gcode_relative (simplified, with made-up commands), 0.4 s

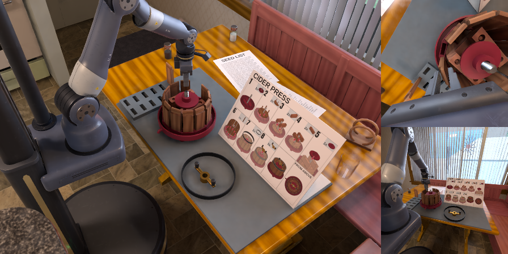R 506 95 911, -1 -1 -100, -42 -91 1, 22. Base. Camera -15 -916 1862, 32 60 -73, 88 -48 0

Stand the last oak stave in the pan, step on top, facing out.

G91 G1 X0.9 Y0.5 Z10.6 A0.4 B-0.2 C-0.2 S21.7
